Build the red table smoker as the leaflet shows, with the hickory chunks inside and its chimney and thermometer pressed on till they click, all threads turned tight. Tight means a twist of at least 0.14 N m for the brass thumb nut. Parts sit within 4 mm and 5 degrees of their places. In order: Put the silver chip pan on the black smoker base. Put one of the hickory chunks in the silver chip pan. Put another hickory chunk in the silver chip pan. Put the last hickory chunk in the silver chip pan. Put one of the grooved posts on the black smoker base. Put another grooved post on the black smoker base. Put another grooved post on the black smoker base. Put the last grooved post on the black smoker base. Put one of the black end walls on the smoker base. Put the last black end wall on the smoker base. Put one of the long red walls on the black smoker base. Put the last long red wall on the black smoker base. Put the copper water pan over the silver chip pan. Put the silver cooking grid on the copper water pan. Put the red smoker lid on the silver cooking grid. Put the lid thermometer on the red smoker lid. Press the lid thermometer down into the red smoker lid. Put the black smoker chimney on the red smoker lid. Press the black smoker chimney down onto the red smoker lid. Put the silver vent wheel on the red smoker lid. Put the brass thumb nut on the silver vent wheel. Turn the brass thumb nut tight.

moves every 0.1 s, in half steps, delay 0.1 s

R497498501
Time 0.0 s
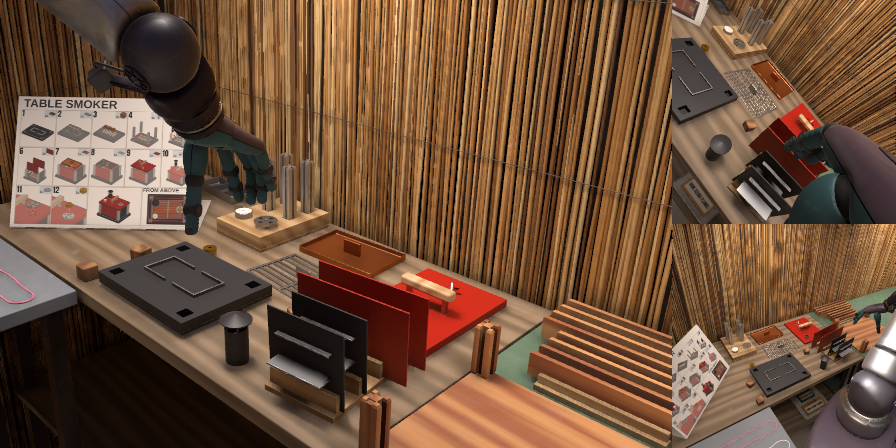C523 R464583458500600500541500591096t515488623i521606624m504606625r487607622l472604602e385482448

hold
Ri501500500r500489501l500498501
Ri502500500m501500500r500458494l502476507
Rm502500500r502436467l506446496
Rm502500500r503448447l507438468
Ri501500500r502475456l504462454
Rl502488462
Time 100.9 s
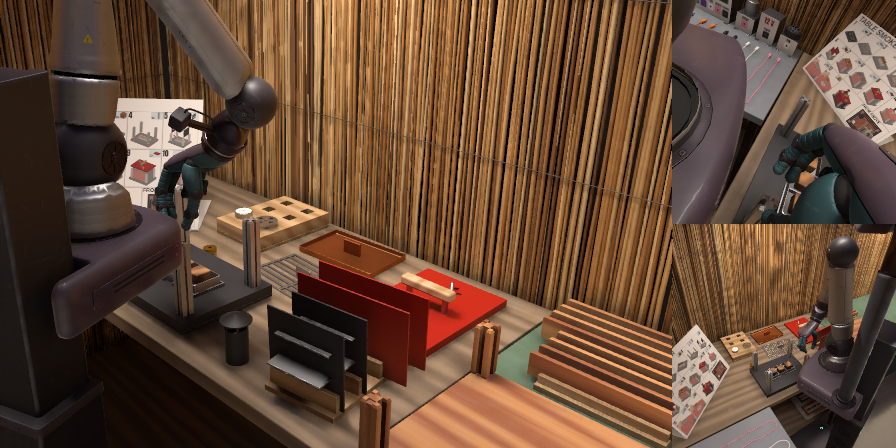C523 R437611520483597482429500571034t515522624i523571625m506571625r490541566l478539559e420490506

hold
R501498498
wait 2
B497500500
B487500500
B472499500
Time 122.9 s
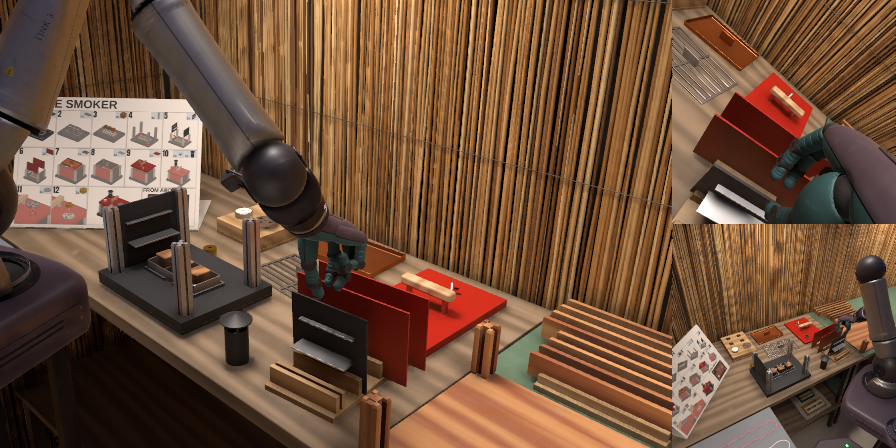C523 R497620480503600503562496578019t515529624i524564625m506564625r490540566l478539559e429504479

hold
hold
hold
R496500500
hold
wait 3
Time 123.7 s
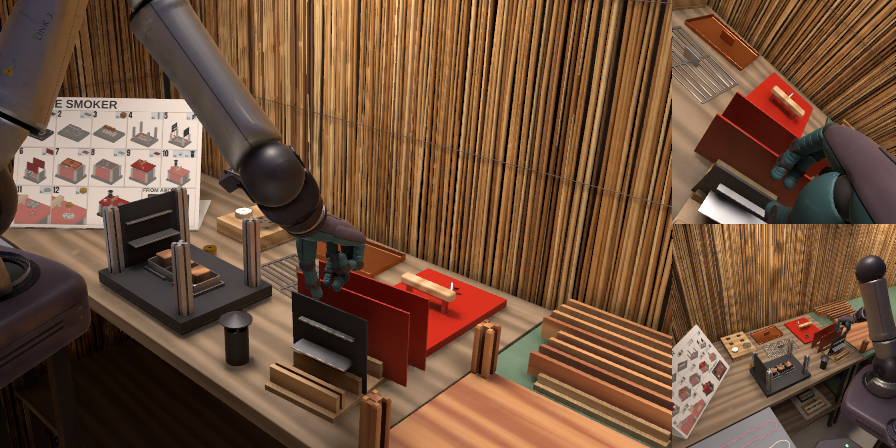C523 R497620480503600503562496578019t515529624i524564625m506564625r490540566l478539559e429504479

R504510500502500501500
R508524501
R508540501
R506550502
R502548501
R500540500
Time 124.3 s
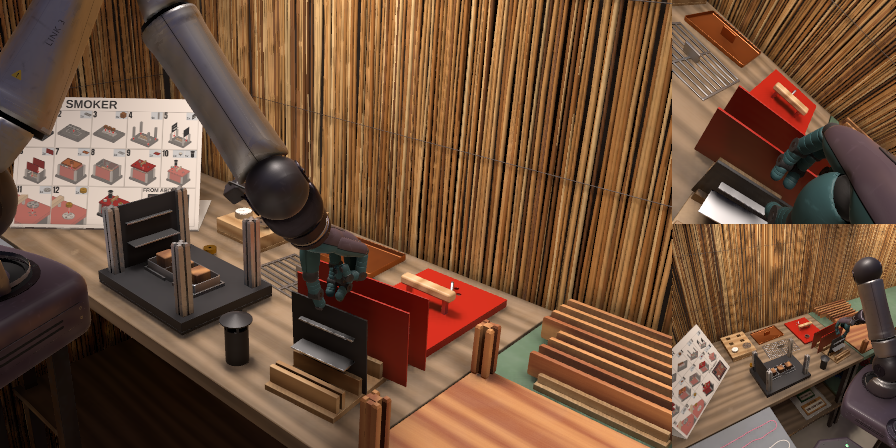C523 R498625480502600504562495578019t515529624i524564625m506564625r490540566l478539559e434507481

R500526500
hold
hold
hold
hold
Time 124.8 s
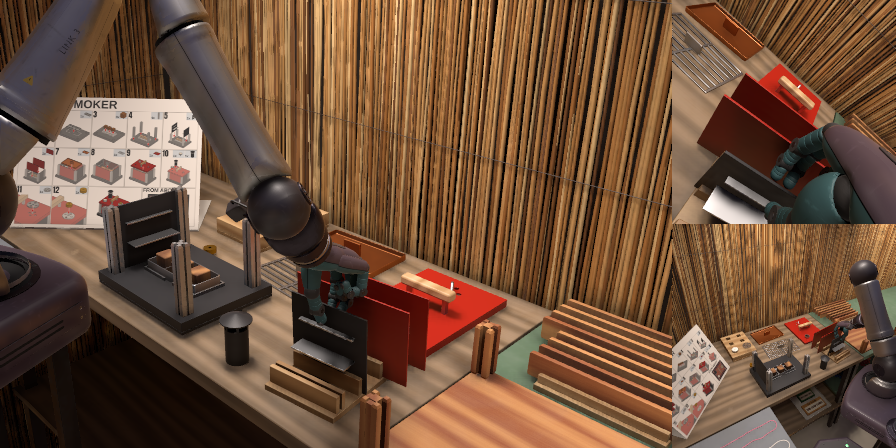C523 R498631480503600504562495578019t515529624i524564625m506564625r490540566l478539559e438511482

Rt500505500i500495500m500495500
hold
Rt500505500i500495500
Rt500504500i500495500m500495500
Rt500504500i500495500m500495500
Rt500504500i500495500
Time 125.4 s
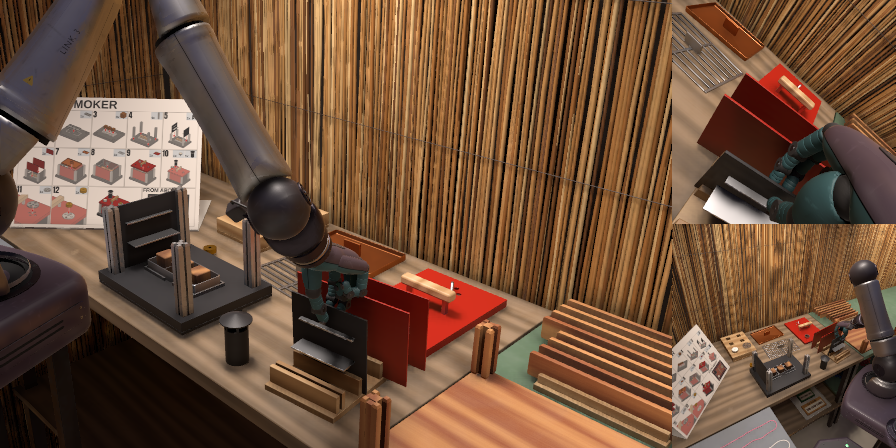C523 R498631480503600504562495578008t515535624i524558626m506559625r490540566l478539559e438511482

Rt500505500i500494500m500495500
Rt500505500m500495500
Rt500503499i499498499m500499499
Rt501510496i498496497m500497497r500500498l501500499
Rt502516493i498494496m500495496r500500497l501500497
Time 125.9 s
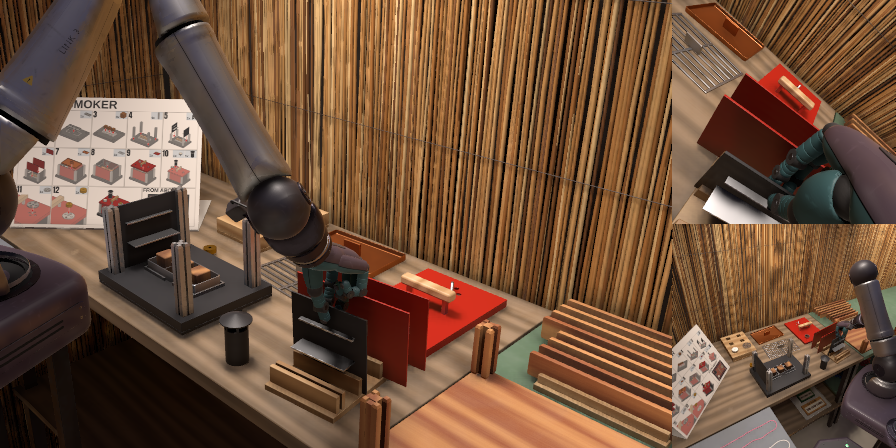C523 R498631480503600504562495578000t515538625i524553626m506553626r490540566l478539559e438511482

Rt502517493i498492496m500493496
R499494497r500500497
R499478497r500500497l501500498e486490498
R499458497l501500498e471478492
R496432498501504498500r500500497l500500498e449460483
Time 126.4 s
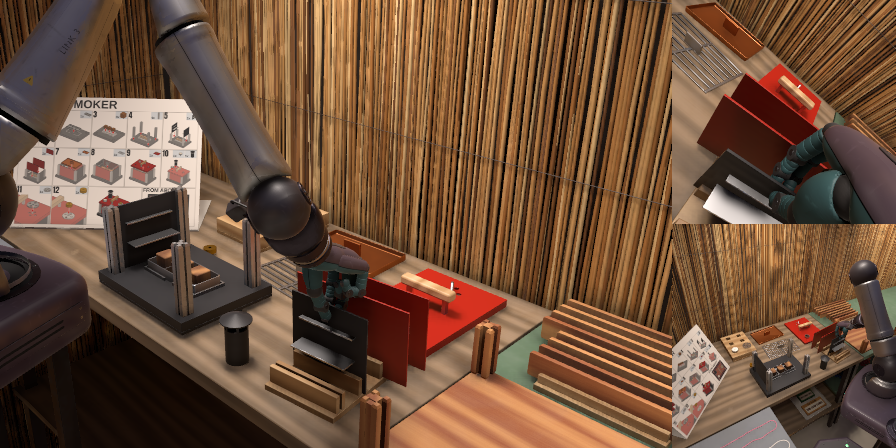C523 R499630480503600504562495578000t515540624i524553625m507554625r490540562l479539556e437511482

R496410500501510498500l500500498
R495400502500522500500
R491398505498534499500r500501497l500501498
R487402510498544499500
R482406516496546498500
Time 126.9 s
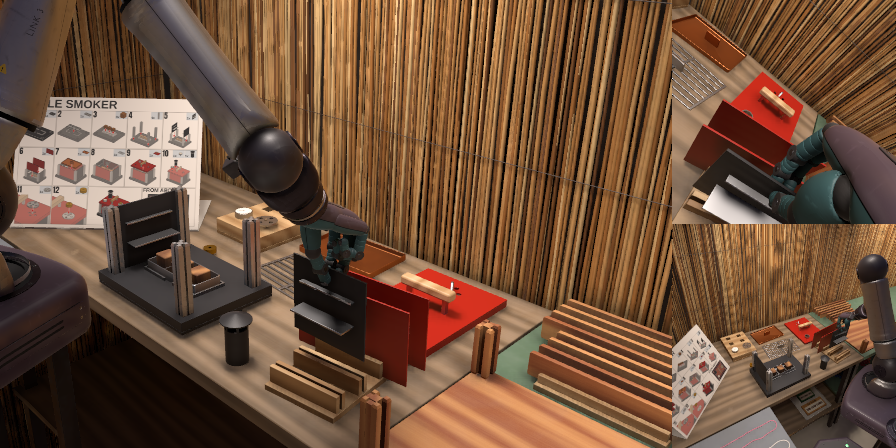C523 R498614481503600504569495572000t515540624i524553625m507554625r490540559l479540553e423500477

R476412522498546499500
R474420526498544499500i498492497r500501499l500501499
R472430530499542497500
R472440532499538497500
R470448535498536499500r499502499e410506523
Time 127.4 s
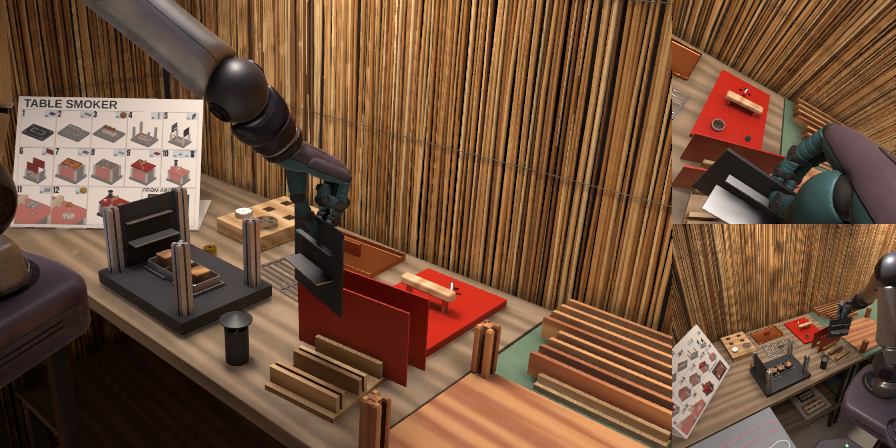C523 R494597485504600500588496547000t515540624i523553625m507554625r490541556l478541551e400491467

R463450541498538499500e397526565
R456448549498544499500e373554607
R446448558498548499500
R441450564498550499500
R437456567498550499500
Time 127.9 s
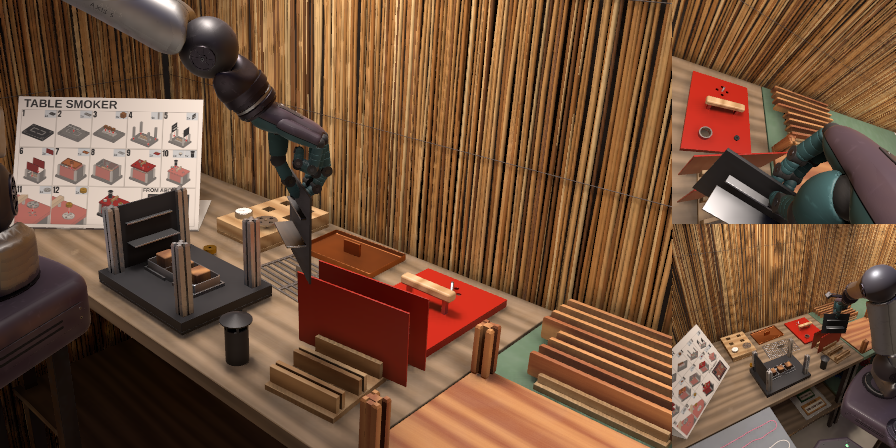C523 R486588494504600497598496521000t515540624i523553625m507554625r490543556l478541551e379498482

R437466567498550499500
R437474567498550499500
R436482566497550501500
R435488568497550501500
R435494568497550501500
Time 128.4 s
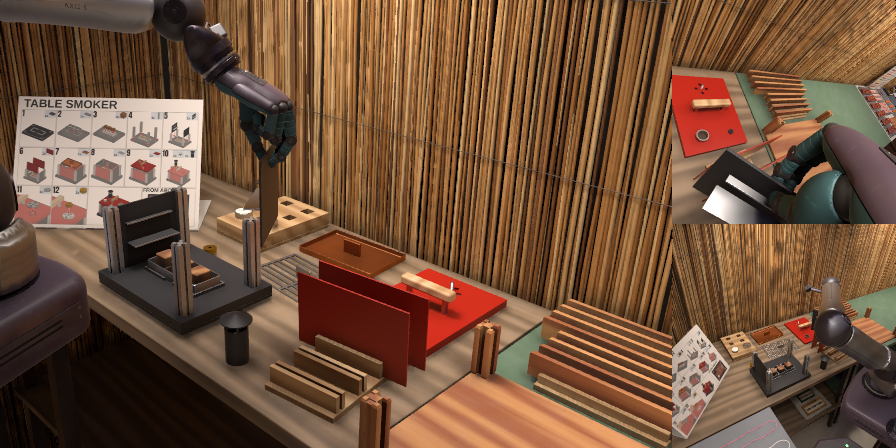C523 R474581508504600494599496487000t515540624i523553625m507554625r490543556l478541551e357524505

R437500569497550501500e473602545
R437504567499550502500
R437510567498550504500
R438516565498550504500
R445522559498546504500
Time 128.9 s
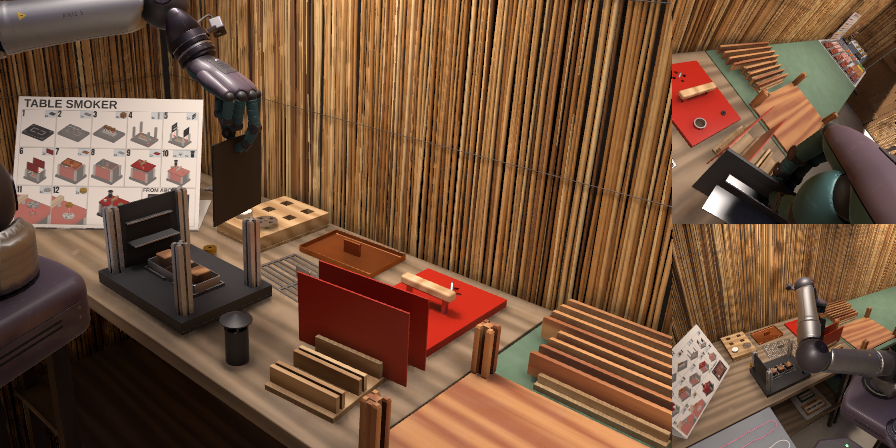C523 R461581523501600492589496454000t515540624i523553625m507554625r490543556l478541551e350544514

R450528553498542504500
R464530539499536502500
R477530525499528502500
R488522512
R494512504501508503500e506512507
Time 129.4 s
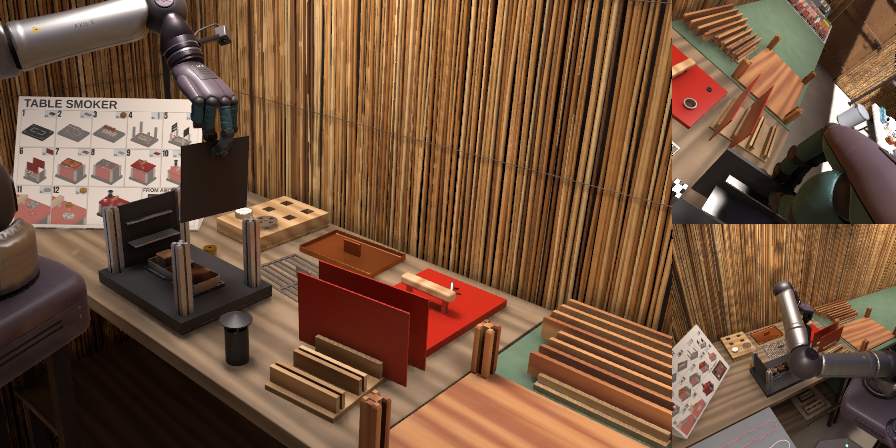C523 R452586534498600491572496431000t515540624i523553625m507554625r490543556l478541551e352553518

Rt502515494m499492496
hold
hold
hold
hold
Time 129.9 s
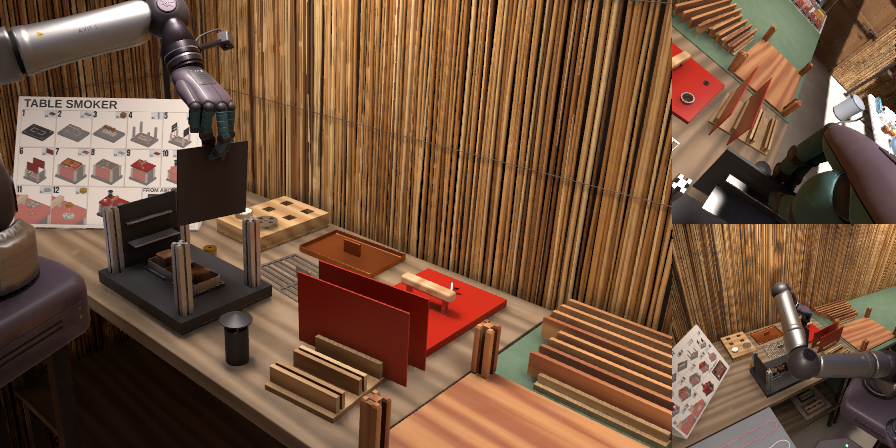C523 R451588535496600492570497428000t515540624i523553625m507553625r490543556l478541551e353555519

R503498497
R504498495
hold
hold
hold
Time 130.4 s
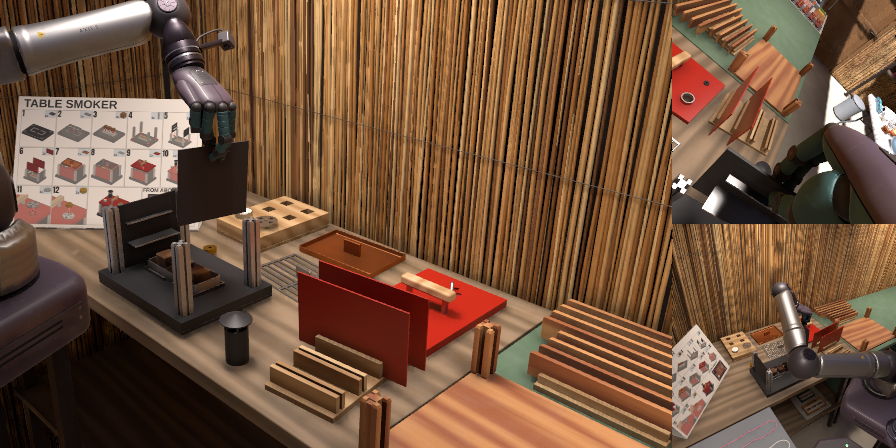C523 R451588535496600492570497428000t515540624i523553625m507553625r490543556l478541551e353555519

R505504498501496498500
R507510499501494498500
R505518498501494498500
R503520497i499493498
R502520496
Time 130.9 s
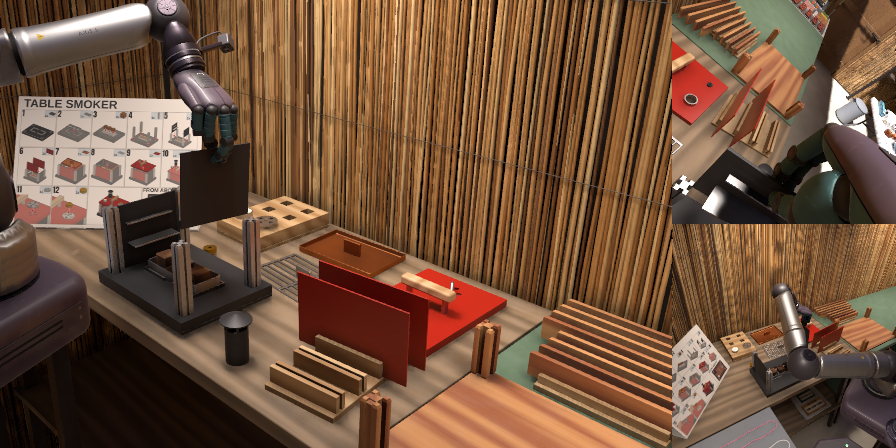C523 R452590535497600492571496430000t515540624i523553625m507553625r490543556l478541551e353555519

R503516497
R503512497
R504510500
R504506500
R506504502
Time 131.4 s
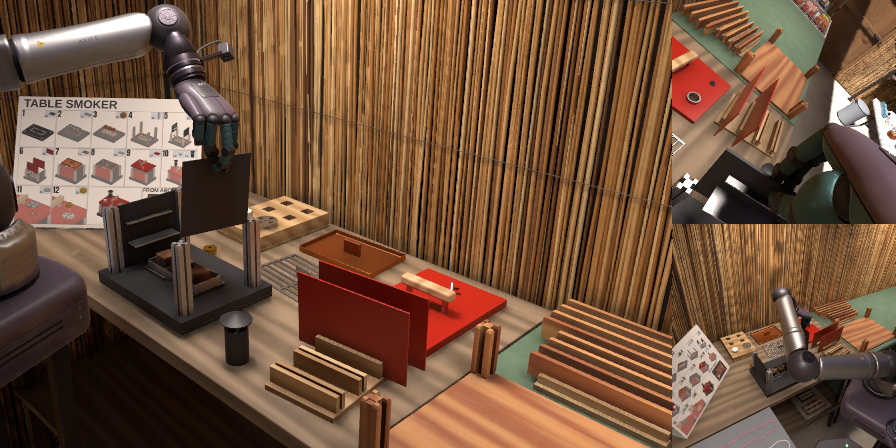C523 R452593535498600492572496431000t515540624i524553626m507553625r490543556l478541551e352557519

R504504502
R503504499
R500506496503500499500
R499506493503500497500
R494508489507500494500
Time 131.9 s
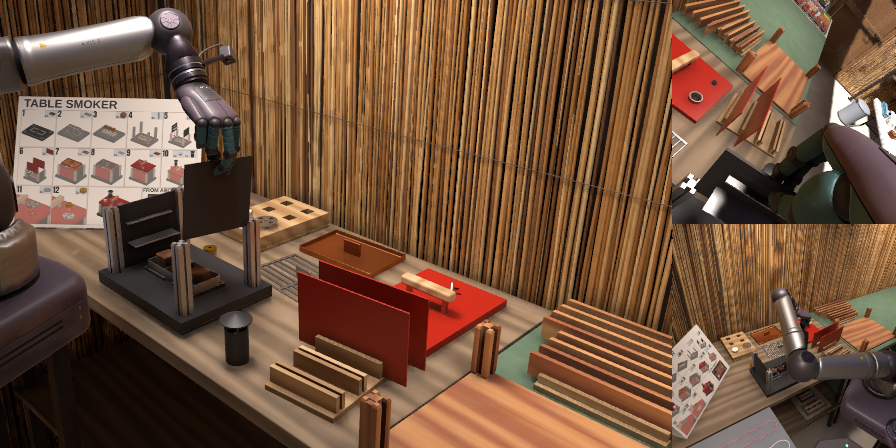C523 R452595536498600492572496431000t515540624i524553626m507553625r490543556l478541551e352557519

R493508486507500494500
R492506488507500494500
R494504489
R497504492503500497500
hold
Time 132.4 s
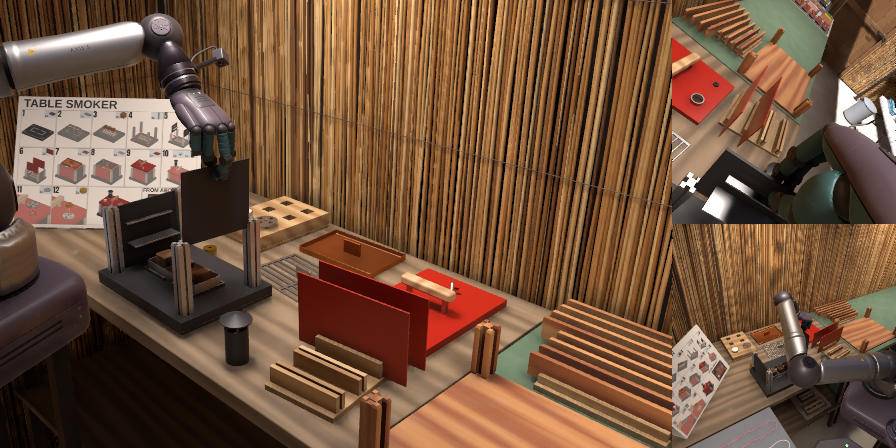C523 R451597534501600496572496430000t515540624i524553626m507553625r490543556l478541551e349559517

hold
hold
hold
R500516496501500498500e496516500
R498538495502500496500e491534501
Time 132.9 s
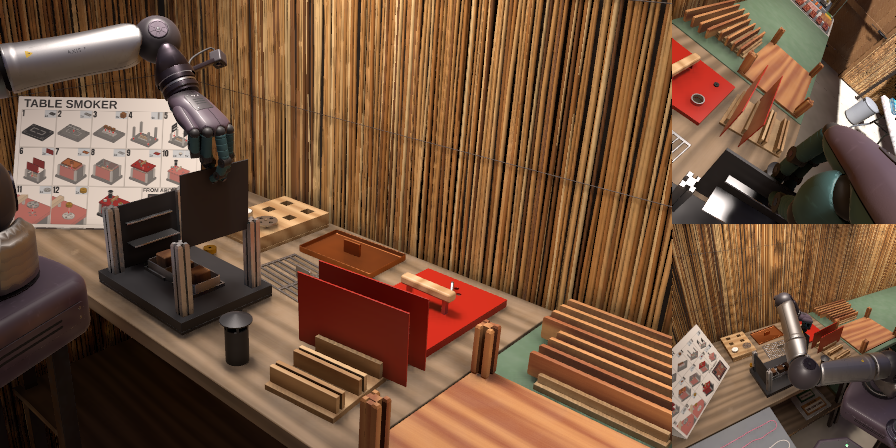C523 R451597534502600497572496430000t515540624i524553626m507553625r490543556l478541551e348559517

R497564497
R499580497
R502590496
R502592496502500501500
R502590496e494544500
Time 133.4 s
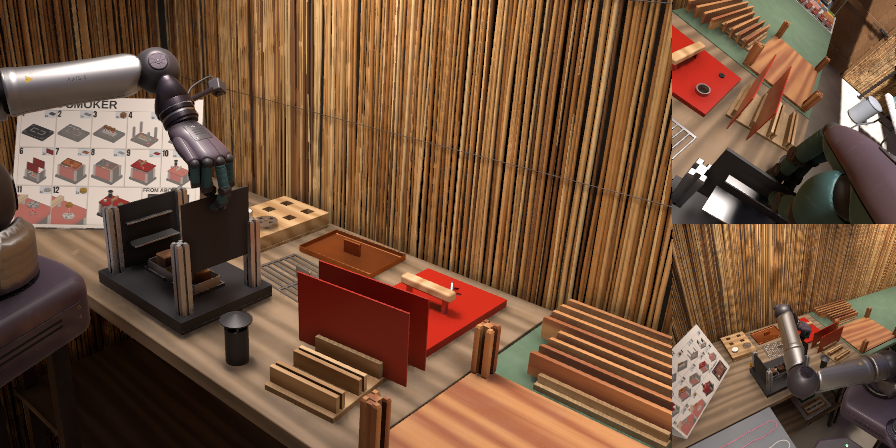C523 R451611534504600497572495430000t515540624i524553626m507553625r490543556l478541551e346566517

R500580496e497546501
R500564496
R501542498
R501524498
R501510498
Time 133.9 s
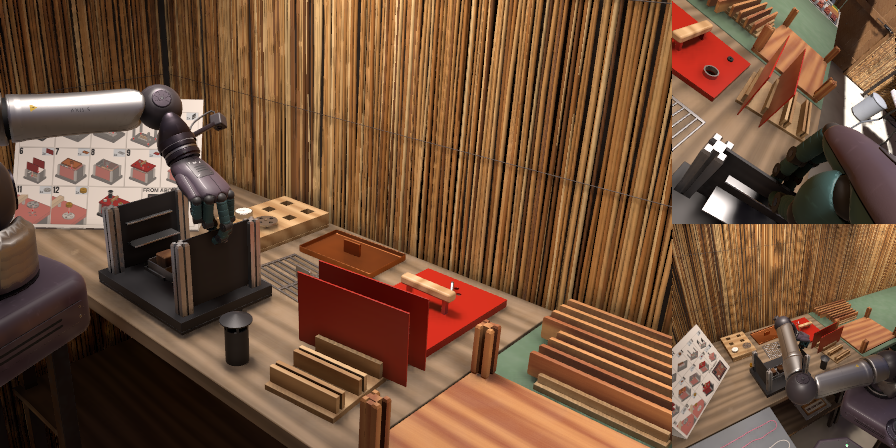C523 R451625534504600498572496430000t515540624i524553626m507553625r490543556l478541551e345574517

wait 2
Rt501511496i499494498m499494497
Rt500504499i500498499m499498499
Rt500499500i500501500m500501500
Rt500497500i500504500m500503500
Rt500495500i500505500m501505500
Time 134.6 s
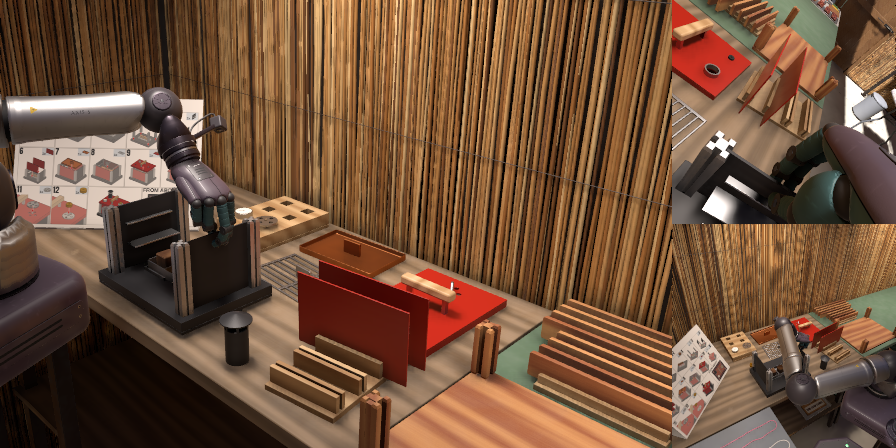C523 R450626534504600498572496430001t515539624i524554626m507554625r490543556l478541551e345575517

Rt500490500i499511500m500511500r500498504l500500503
Rt500492500i499508500m500508500r500499503l500499503
Rt500495500m499505501r500498507l501498506
Ri500501500r500500504l500499503
Rr500500503l500500503
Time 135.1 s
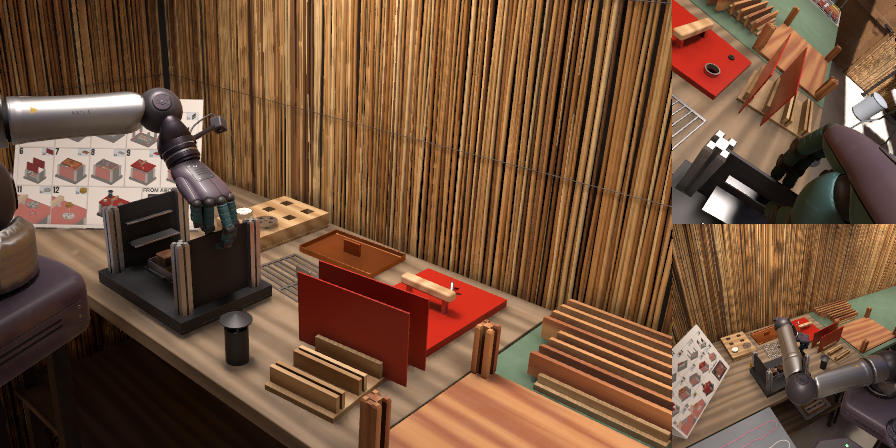C523 R450626534504600498572496430020t515530624i523564626m507564625r490541561l478540556e345575517

Rr500500502l500500502
R502498496r500500502
R502496496r500500502
Rr500500502l501500501
R501494498
R501480498r500499501
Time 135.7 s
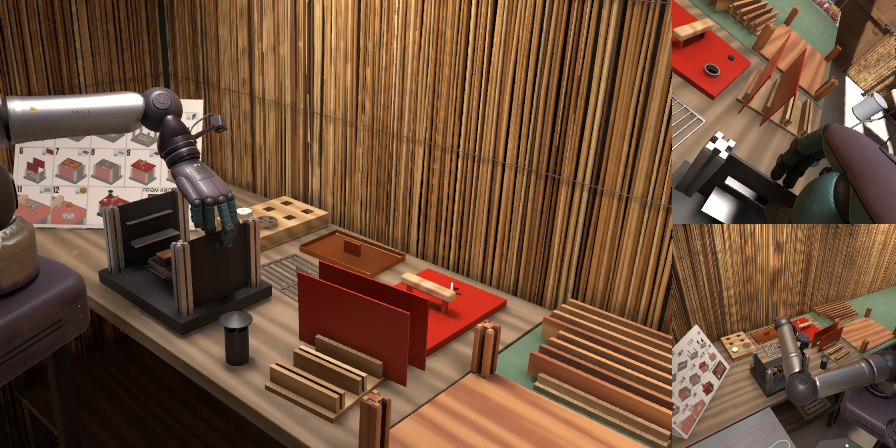C523 R451626534504600498572496430020t515529624i524564626m506564626r490541565l478540559e345575517

R503462497500498500500l500499501
R515450491500488500500
R528450486500476500500
R544460477500464500500
R555472471500458500500e510462502
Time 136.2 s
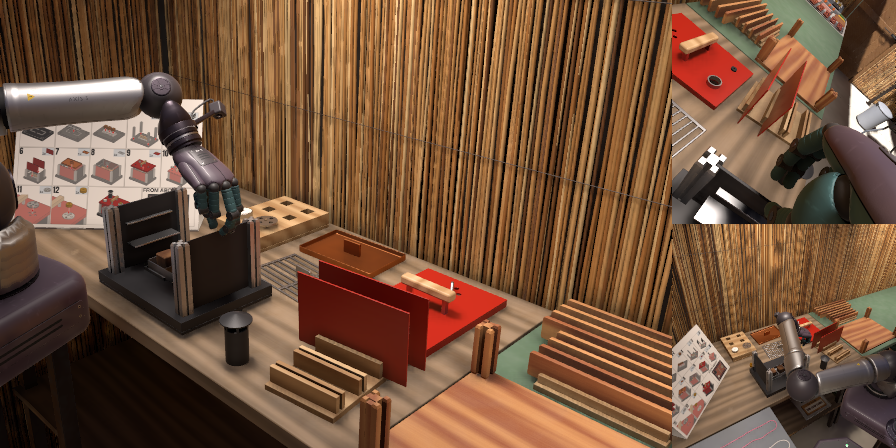C523 R453619533504600498577496436020t515529624i524564626m506564626r490540566l478539560e345570517

R566482467500452500500e519456506
R568488466500450500500e525450508
R571492465501450498500
R571494465501450498500
R571494465501450498500
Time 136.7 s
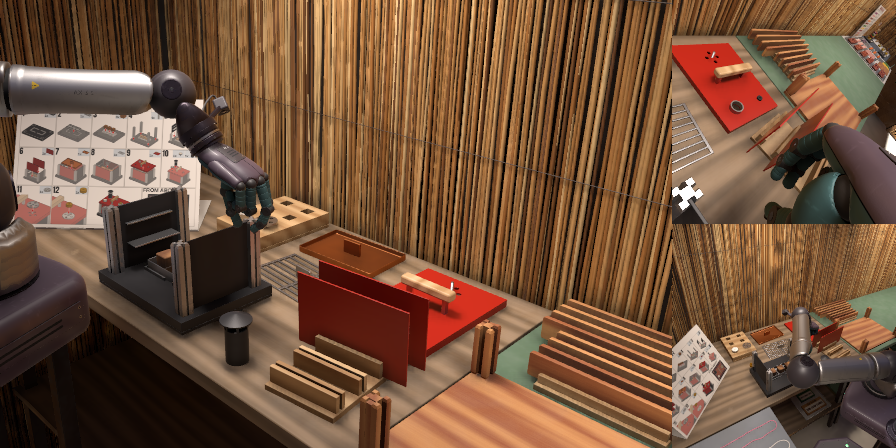C523 R466615526503600499594497465020t515529624i524564626m506564626r490540566l478539560e349560518

R571496465500450500500
R571498465500450500500e592376493
R569498464500450500500e610366481
R569498464501450498500e628358462
R569498464501450498500e643358447
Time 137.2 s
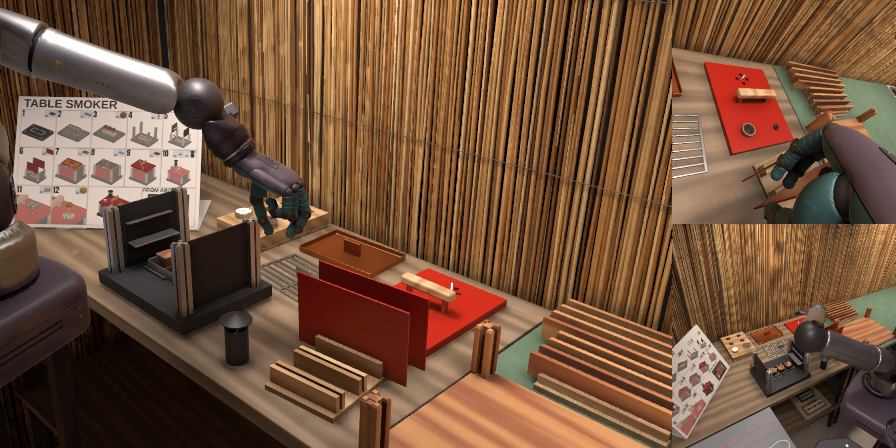C523 R480615520503600501600497499020t515529624i524564626m506564626r490540566l478539560e365537518

R571500465501448498500e652374436
R571500465499448497500
R571498465499448497500
R571498465499448497500
R571500465501448498500
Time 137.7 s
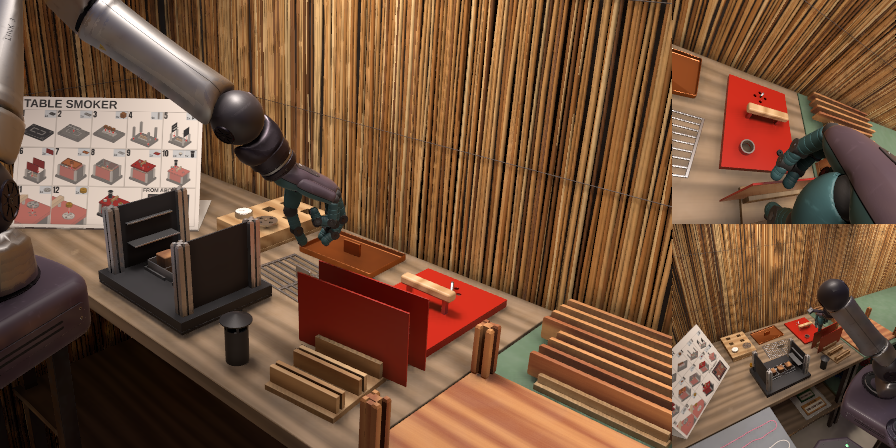C523 R493616512502600501594497534020t515529624i524564626m506564626r490540566l478539560e393515506

R573502465501448498500
R571506465501450498500e607524499
R568508466501450498500e607530499
R563510468501452498500e602534495
R557512472500458500500
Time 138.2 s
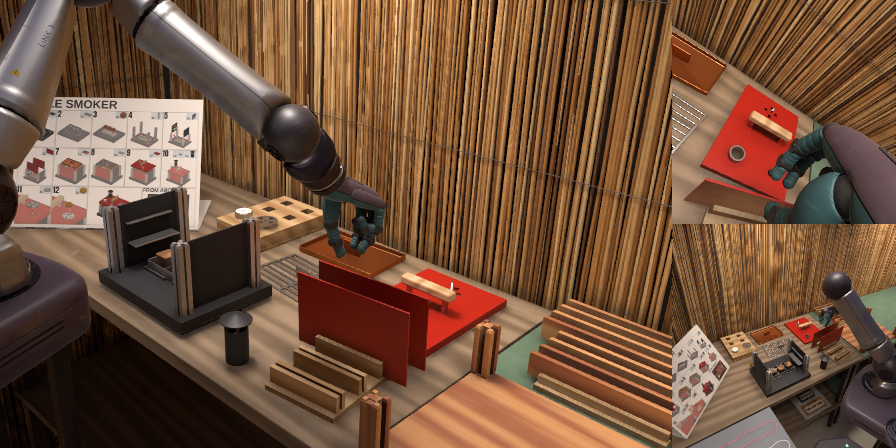C523 R508617506503600502577497564020t515529624i524564626m506564626r490540566l478539560e415516504

R544514477500466500500
R529514482500474500500
hold
R507504494
hold
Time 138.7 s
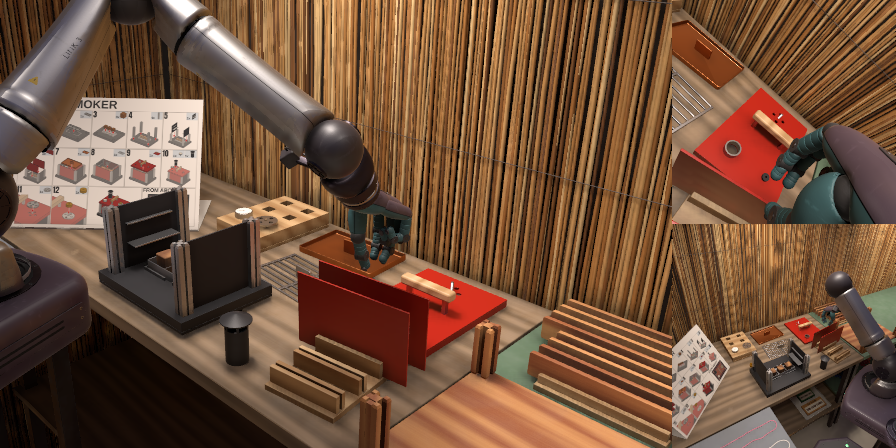C523 R515619502502600502562497578020t515529624i524564626m506564626r490540566l478539560e430521502

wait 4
R496498498
hold
hold
R498498499
hold
hold
R498512499
R498528499
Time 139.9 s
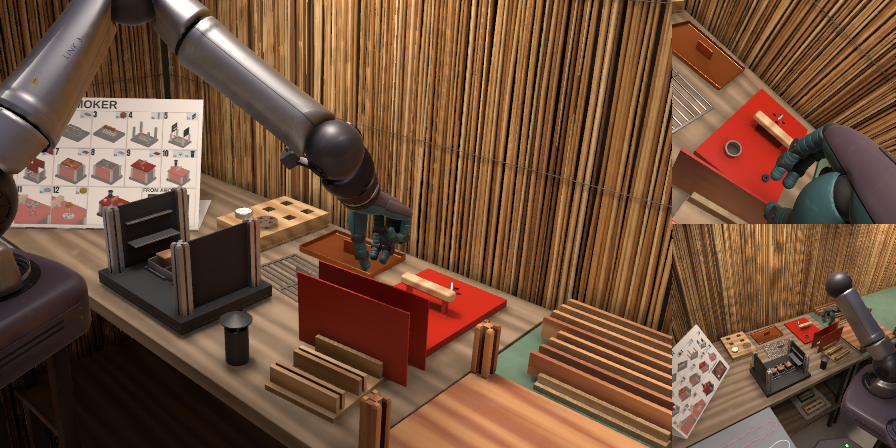C523 R515619502502600502562497579020t515529624i524564626m506564626r490540566l478539560e430522502

R499544497502500501500
R499552497
R499550497
R498540499e516528513
R499526497e509520510
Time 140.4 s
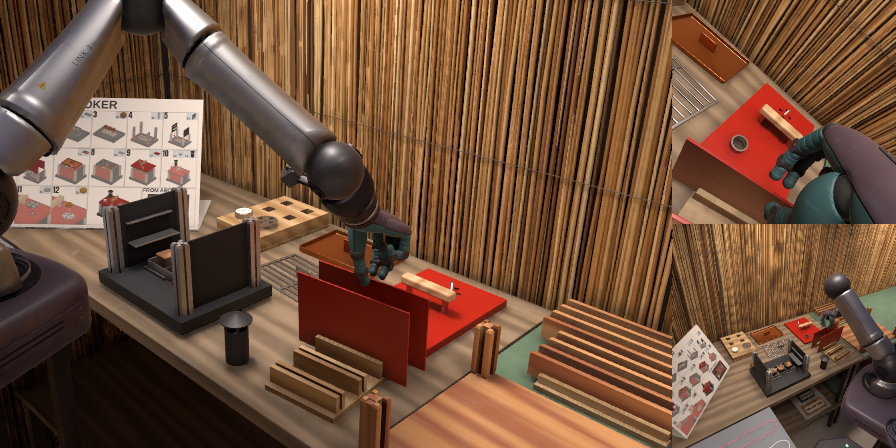C523 R515627502502600503562496579020t515529624i524564626m506564626r490540566l478539560e434525503

hold
hold
hold
hold
Rt500504500i500494500m500494500
hold
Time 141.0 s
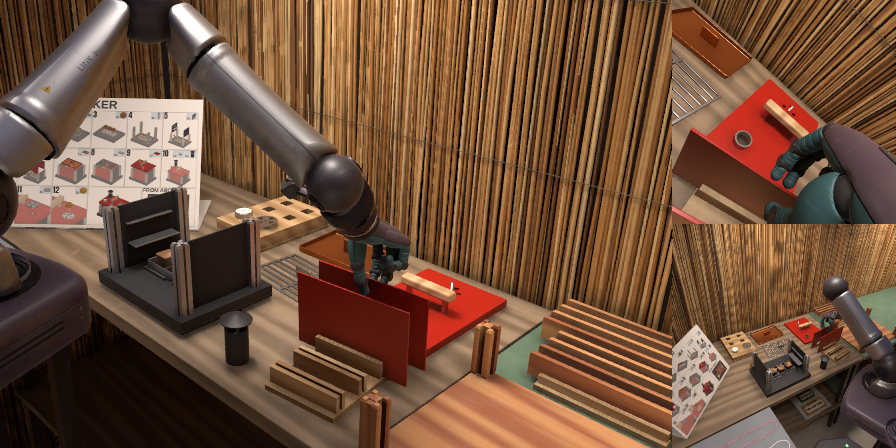C523 R515631502502600503562496579020t515529624i524564626m506564626r490540566l478539560e435528504

Ri500494500m500494500
Rt500504500i500494499m500494499
Ri500494500m500494500
Rt500504500i500495500m500495500
Rt500504500i500495500m500495500
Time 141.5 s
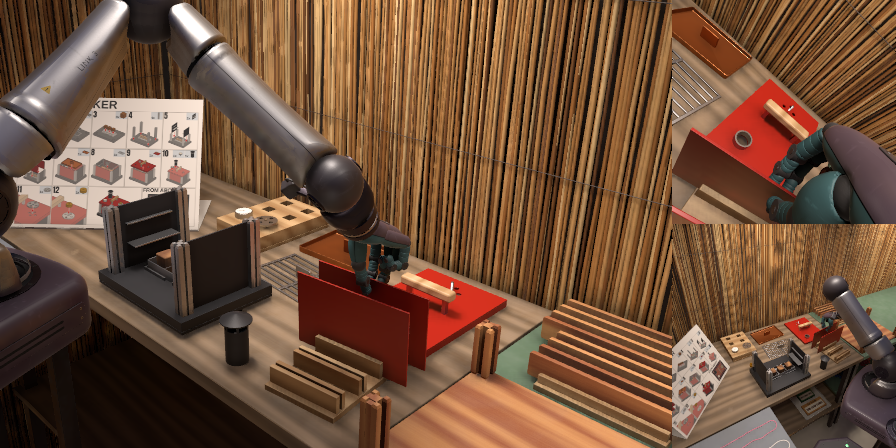C523 R515631502502600503562496579004t515535624i524554626m506554626r490540566l478539560e435528504

Rt500504500
R498488499t500502499m500498499
R498472499t501509497i498496498m500496497r500500498l501501498
R498444499t501515494i498493497m499493496r500500497
R496414498t502517494i498493497m499493496l501501497
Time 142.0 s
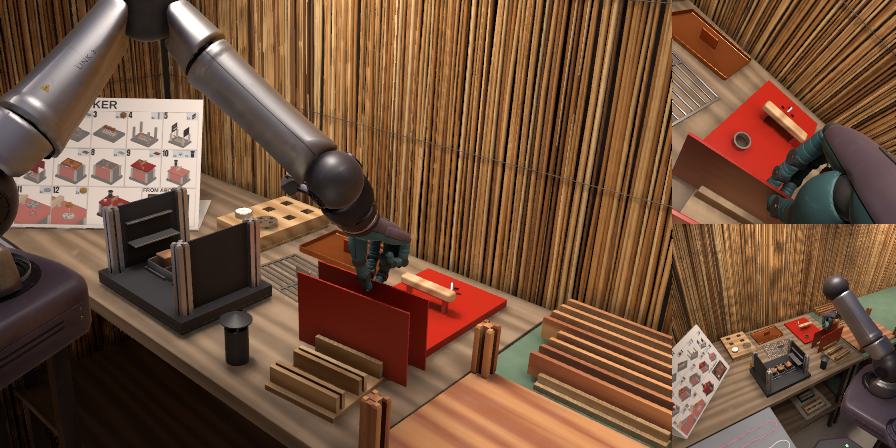C523 R515629502502600503562496579000t515537624i524551625m507551625r490540565l479539559e434527504

R486390503501502498500t502517494i498492497m499492496r500500497l501500497e443440481
R468376508499502497500r500500497e420432480
R443378517499504497500l500500498e399428477
R422388526r500500497l500500498e382426471
R402404533498504499500e371430461
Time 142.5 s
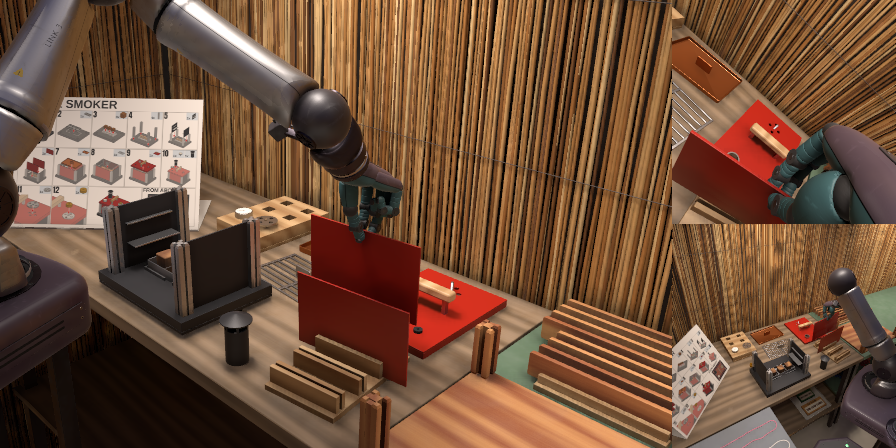C523 R510607504503600503563496578000t515538624i524551626m506551625r490540561l479540555e422515500

R390418536498504499500r500501497l500501498e365436455
R382430540e363442445
R376442542498504499500e363452439
R372450542t501516494r500501498l500501498e365464435
R369458543499504497500e363480439
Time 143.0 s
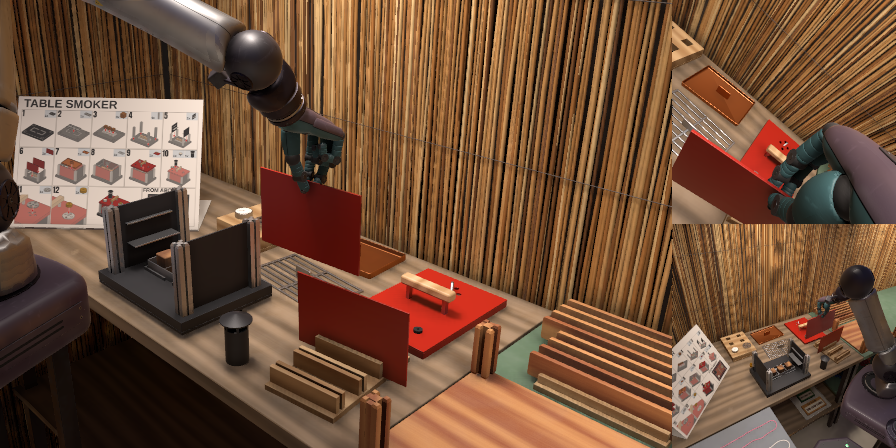C523 R488592513505600502565496576000t515538624i524551626m506551625r490541558l478541553e395502491

R369464545e358498450
R366468546501504498500r500502499e355520463
R366472546e350540476
R363476547498502499500e346558479
R363480547498502499500e348574480
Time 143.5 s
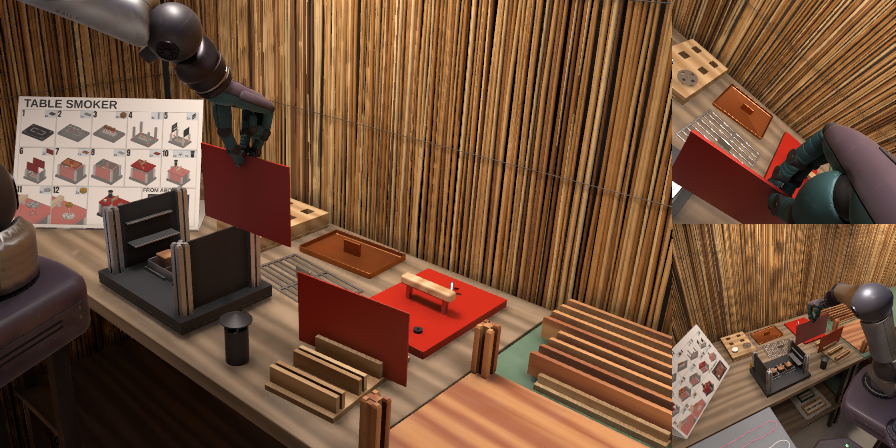C523 R462585523506600501567495574000t515538624i524551626m506551625r490543556l478541551e365502483

R364486545498504499500
R366490546
R367494544498504499500
R372502542498504499500e391596461
R382508538e407594463
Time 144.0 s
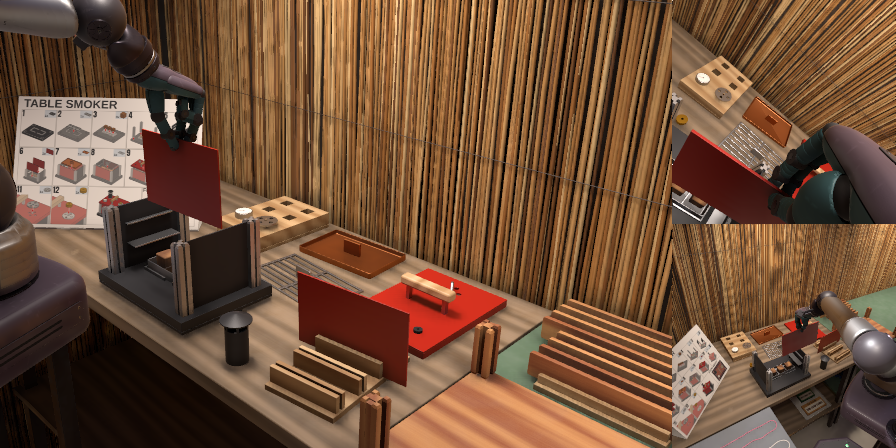C523 R434583534507600500569495573000t515538624i524551626m506551625r490543556l478541551e336518479

R404516532
R430522523500502500500
R457522515
hold
hold
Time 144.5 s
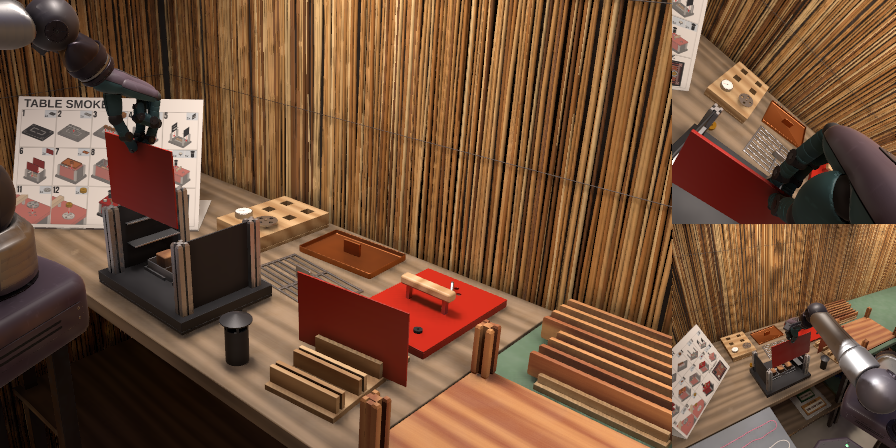C523 R418587540508600499570495572000t515538624i524551626m506551625r490543556l478541551e322533473

hold
hold
hold
hold
hold
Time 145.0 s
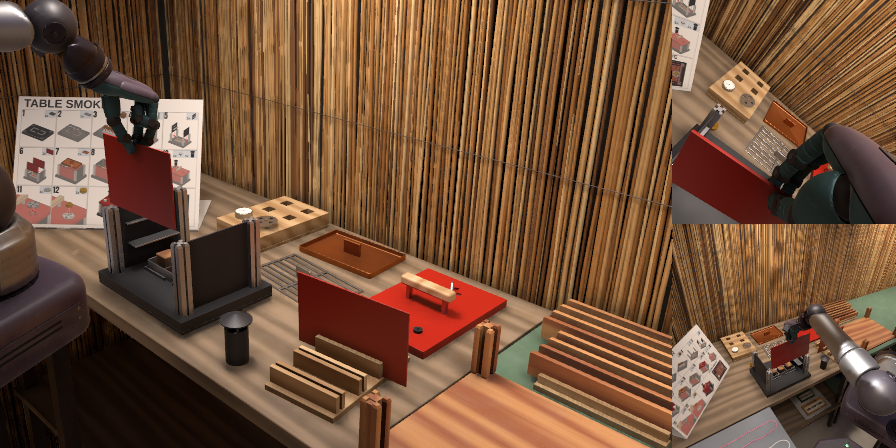C523 R417587541508600499570495571000t515538624i524551626m506551625r490543556l478541551e322534473

R503498497
hold
hold
R503504497503498499500
R505508498505498498500
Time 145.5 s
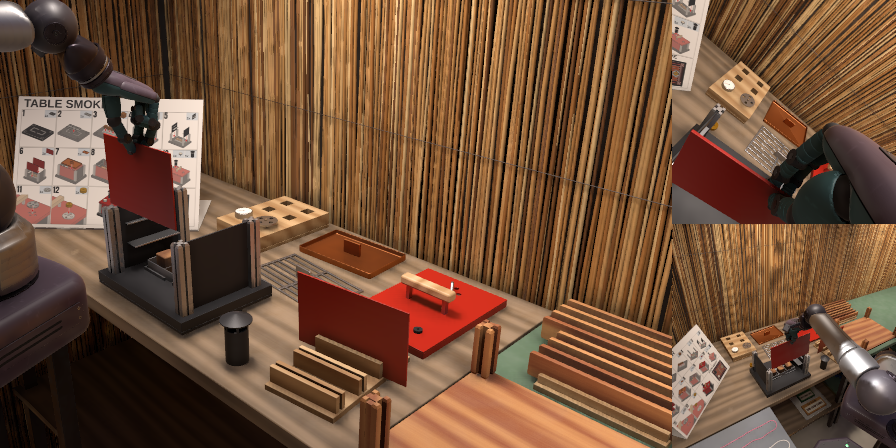C523 R418588541508600499570495572000t515538624i524551626m506551625r490543556l478541551e322534473

R503512497
R503514497
R502514496
R501514498
R501512498m499493497
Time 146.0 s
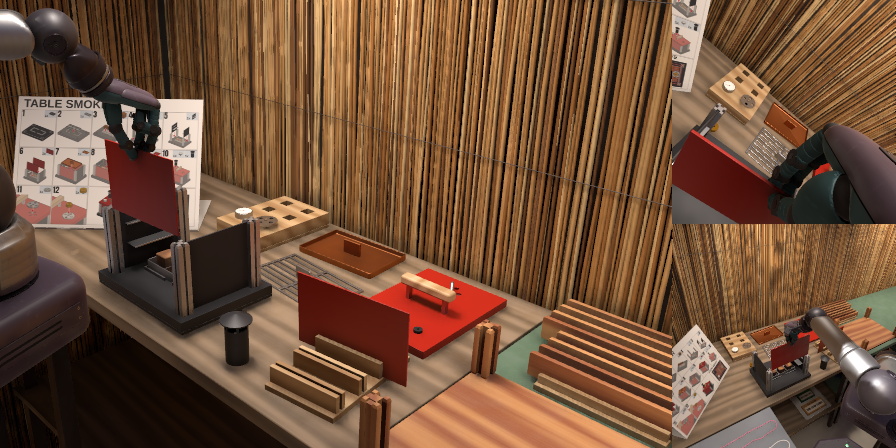C523 R418590540509600501569493572000t515538624i524551626m506551625r490543556l478541551e322533472

R500508500
R499506502
R497504503
hold
R500504500
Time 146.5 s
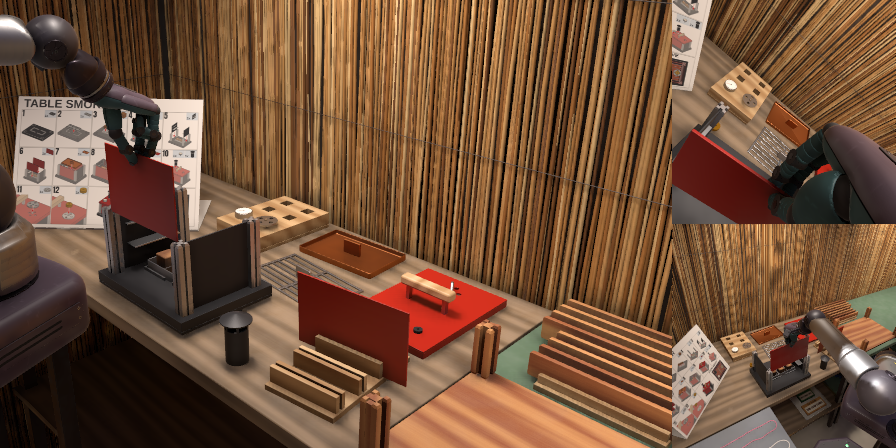C523 R418592541509600501569493572000t515538624i524551626m506551626r490543556l478541551e322534473

R502506496502500501500
R504508495503500503500
R508508492505500504500
R508508490505500504500
R508508490505500504500
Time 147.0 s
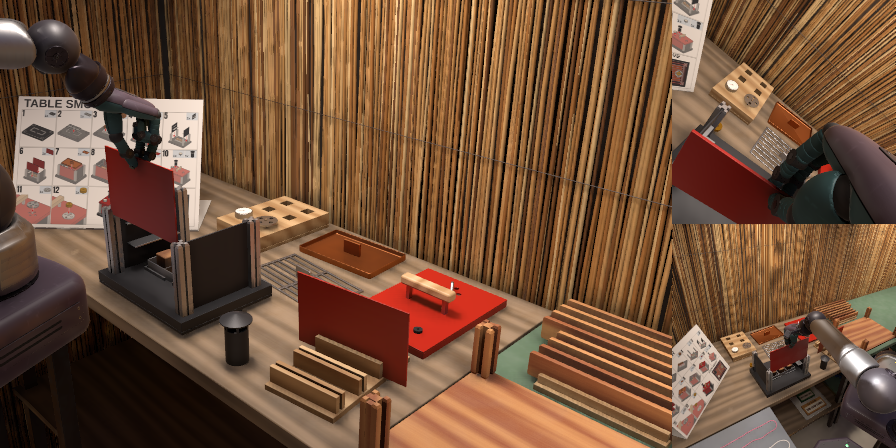C523 R418594541507600503569493572000t515538624i524551626m506551626r490543556l478541551e322533473

R508506492
hold
R504500495
hold
hold
hold
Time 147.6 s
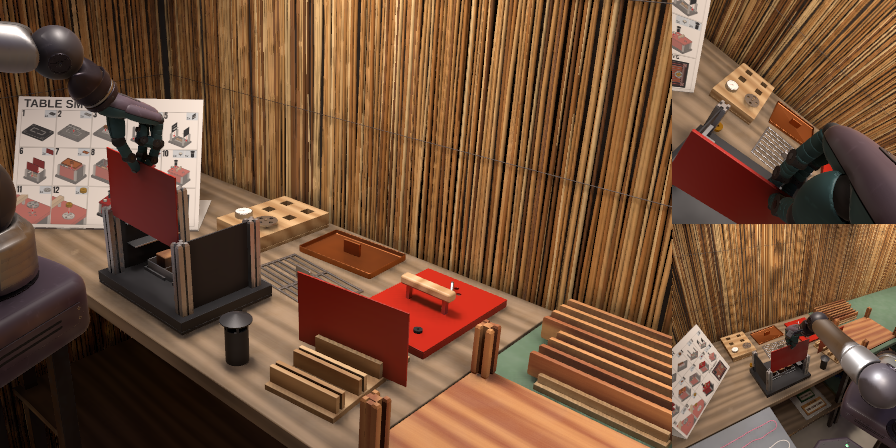C523 R419595540506600505569492572000t515538624i524551626m506551626r490543556l478541551e324530473

R499518497499500497500e494512504
R496540498e491518507
R496564498499500497500e494520515
R498578499e499516523
R499588497e503516529
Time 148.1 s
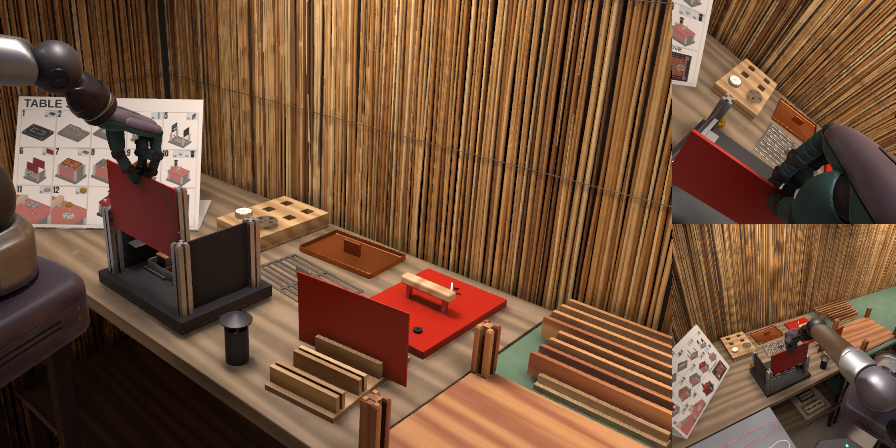C523 R418602540507600504569492572000t515538624i524551626m506551626r490543556l478541551e323532474

R502592496e502520536
R502590496e501530539
R502580496
R502564496
R502544496
